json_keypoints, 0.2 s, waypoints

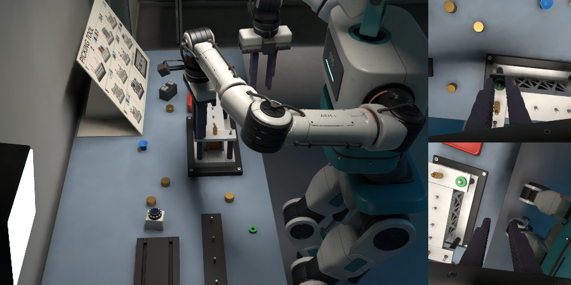R 308 -79 186, 0 0 -100, -98 -20 0, 32. L 474 59 137, 0 0 -100, 31 -95 0, 18. Base. Camera 453 1086 981, -1 -76 -65, -100 0 2
{"right": {"points": [308.2, -78.9, 305.8, 333.6, -74.0, 185.8, 283.1, -84.2, 185.7]}, "left": {"points": [474.7, 58.5, 257.1, 480.4, 40.2, 137.0, 468.6, 76.8, 137.1]}, "base": [0.0, 0.0, 0.000]}

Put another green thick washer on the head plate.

{"right": {"points": [308.4, -79.8, 305.7, 333.8, -75.0, 185.7, 283.1, -84.7, 185.7]}, "left": {"points": [474.6, 58.8, 255.9, 482.4, 33.6, 136.0, 466.8, 83.7, 135.9]}, "base": [-0.4, -0.1, 0.000]}
